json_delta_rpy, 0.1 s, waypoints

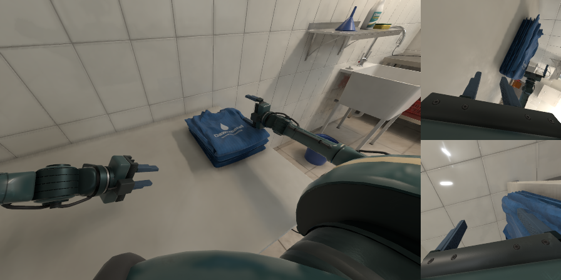R 610 -514 939, 99 1 -10, -10 1 -99, 109. L 442 -10 914, 26 -72 -64, 21 -61 77, 41. Base. Head -28 40. Camera 104 -39 1297, 68 -36 -64, -47 -88 0

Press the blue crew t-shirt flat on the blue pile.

{"right": {"position": {"x": 0.0, "y": -0.1, "z": -12.2}, "rotation": {"roll": 0.0, "pitch": 0.2, "yaw": -0.1}, "grip": 1.00}, "left": {"position": {"x": 0.0, "y": -0.7, "z": 0.2}, "rotation": {"roll": 0.1, "pitch": 0.3, "yaw": 1.0}}, "base": {"forward": 0.0, "left": -0.1, "turn_left": 0.0}, "head": {"pan": 0.6, "tilt": -0.1}}
